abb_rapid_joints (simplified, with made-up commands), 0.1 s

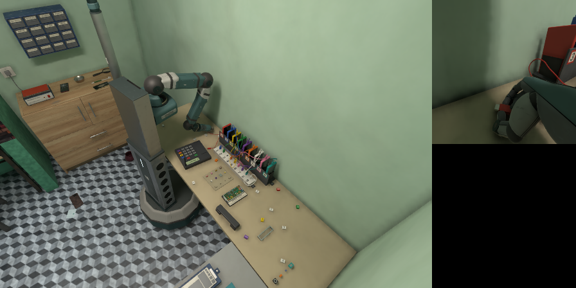R joints 17 94 117 -84 56, 421 -73 -2, 56 35 -75, 53 -85 0, 6, tips 17 31 106, 18 60 108, 7 43 71. Torso joints 806. Base. Camera -541 -1028 1249, 51 46 -73, 68 -73 1
MoveAbsJ [17.1,94.2,116.9,-84.2,55.6], v10, fine, tool0;
g_MoveTo 6.1;
Set_thumb [17.4,30.6,106.1];
Set_index [18.1,59.9,107.7];
Set_middle [6.8,43.5,71.2];
Set_torso [806.2];
Set_base [0.0,0.0,0.0];

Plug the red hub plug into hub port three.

MoveAbsJ [17.1,94.4,116.6,-84.0,55.4], v20, fine, tool0;
g_MoveTo 6.3;
Set_thumb [17.3,30.9,105.8];
Set_index [18.1,59.6,107.4];
Set_middle [6.7,43.6,72.0];
Set_base [0.1,0.0,0.0];
